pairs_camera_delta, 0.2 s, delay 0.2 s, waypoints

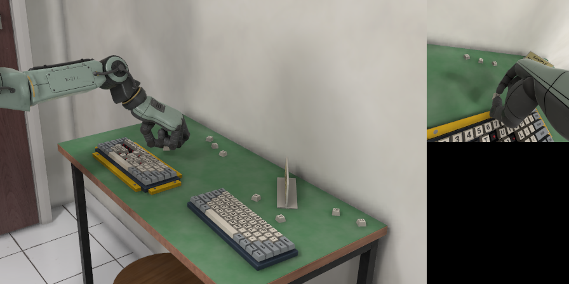R -122 18 1471, 0 83 56, 100 3 -5, 2, tips 22 41 129, 25 69 131, 8 53 79, -14 50 71. Base. Camera 650, 1 -91 -41

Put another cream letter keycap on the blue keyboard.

position x=-20 y=-1 z=-22 rotation rx=-0.3 ry=+15.4 rz=+7.2 grip=-2 thumb thumb_x=+0 thumb_y=+2 thumb_z=-1 index index_x=+1 index_y=-4 index_z=-2 middle middle_x=+0 middle_y=-1 middle_z=+2 ring ring_x=+0 ring_y=-1 ring_z=+1 | base forward=+0 left=+0 turn_left=+0.0
